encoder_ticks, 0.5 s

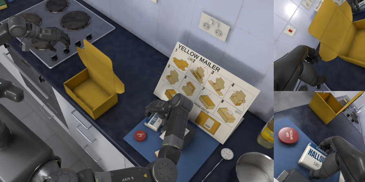R joints 68 37 -62 64 103 -82 -74, 534 -204 26, 1 0 -100, -9 100 0, 67, tips 16 3 124, 21 85 125, 4 86 125, -12 85 121, -27 83 109. L joints 62 77 -42 113 89 -61 -11, 467 327 221, 29 2 -96, -73 65 -20, 47, tips 15 -15 125, 21 -78 125, 4 -78 125, -12 -78 121, -27 -81 109. Torso joints 344. Base. Camera -38 -539 1108, 48 37 -80, 62 -78 1
2820,2466,1338,2779,3221,1112,1202,67,16,3,124,21,85,125,4,86,125,-12,85,121,-27,83,109,2759,2924,1571,3330,3056,1351,1924,47,15,-15,125,21,-78,125,4,-78,125,-12,-78,121,-27,-81,109,344,0,0,2048

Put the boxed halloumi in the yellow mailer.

2827,2473,1342,2789,3224,1103,1212,50,15,23,124,21,74,124,4,80,125,-13,82,121,-27,81,109,2760,2923,1572,3333,3053,1349,1929,48,15,-15,124,21,-77,126,4,-77,125,-12,-77,121,-28,-80,109,344,0,0,2048
